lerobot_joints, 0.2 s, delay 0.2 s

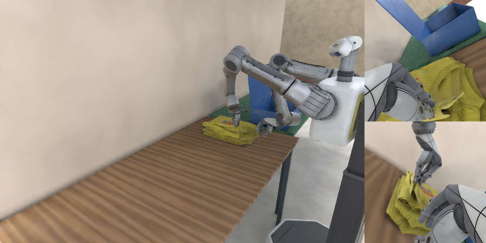R joints 115 2 -116 124 -129 94 -18, 441 13 102, 37 -4 -93, 92 -8 37, 22, tips 15 32 134, 25 69 135, 7 70 135, -12 70 132. L joints 114 41 -133 99 -130 -6 -113, 607 60 130, 6 -11 -99, -50 86 -12, 0, tips 17 -42 135, 25 -55 136, 6 -53 135, -11 -52 131. Torso joints 720. Base. Camera -309 1283 741, 72 -59 -36, -64 -77 -2
{"right_j1.pos": 114.8, "right_j2.pos": 1.7, "right_j3.pos": -116.1, "right_j4.pos": 124.1, "right_j5.pos": -129.2, "right_j6.pos": 94.0, "right_j7.pos": -17.9, "right_grip.pos": 21, "right_thumb_x.pos": 15.4, "right_thumb_y.pos": 31.5, "right_thumb_z.pos": 133.9, "right_index_x.pos": 24.9, "right_index_y.pos": 69.4, "right_index_z.pos": 135.2, "right_middle_x.pos": 6.6, "right_middle_y.pos": 69.7, "right_middle_z.pos": 134.9, "right_ring_x.pos": -11.6, "right_ring_y.pos": 70.3, "right_ring_z.pos": 131.7, "left_j1.pos": 114.0, "left_j2.pos": 41.2, "left_j3.pos": -133.5, "left_j4.pos": 98.5, "left_j5.pos": -130.1, "left_j6.pos": -6.3, "left_j7.pos": -112.9, "left_grip.pos": 0, "left_thumb_x.pos": 17.0, "left_thumb_y.pos": -42.0, "left_thumb_z.pos": 135.4, "left_index_x.pos": 25.4, "left_index_y.pos": -55.4, "left_index_z.pos": 136.1, "left_middle_x.pos": 6.4, "left_middle_y.pos": -53.3, "left_middle_z.pos": 135.3, "left_ring_x.pos": -11.4, "left_ring_y.pos": -51.7, "left_ring_z.pos": 131.0, "t1.pos": 720.0, "forward.pos": 0.0, "left.pos": 0.0, "turn_left.pos": 0.0}

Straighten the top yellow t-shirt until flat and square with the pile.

{"right_j1.pos": 114.8, "right_j2.pos": 1.7, "right_j3.pos": -116.1, "right_j4.pos": 124.0, "right_j5.pos": -129.1, "right_j6.pos": 93.9, "right_j7.pos": -17.9, "right_grip.pos": 21, "right_thumb_x.pos": 15.2, "right_thumb_y.pos": 31.6, "right_thumb_z.pos": 134.3, "right_index_x.pos": 25.3, "right_index_y.pos": 69.2, "right_index_z.pos": 135.4, "right_middle_x.pos": 6.6, "right_middle_y.pos": 70.2, "right_middle_z.pos": 134.8, "right_ring_x.pos": -11.6, "right_ring_y.pos": 69.7, "right_ring_z.pos": 132.1, "left_j1.pos": 113.4, "left_j2.pos": 41.6, "left_j3.pos": -133.1, "left_j4.pos": 98.8, "left_j5.pos": -130.2, "left_j6.pos": -6.0, "left_j7.pos": -113.5, "left_grip.pos": 0, "left_thumb_x.pos": 22.2, "left_thumb_y.pos": -80.6, "left_thumb_z.pos": 115.6, "left_index_x.pos": 19.4, "left_index_y.pos": -32.3, "left_index_z.pos": 124.8, "left_middle_x.pos": 5.3, "left_middle_y.pos": -43.1, "left_middle_z.pos": 129.6, "left_ring_x.pos": -11.4, "left_ring_y.pos": -51.6, "left_ring_z.pos": 131.1, "t1.pos": 720.0, "forward.pos": 0.0, "left.pos": 0.0, "turn_left.pos": 0.0}
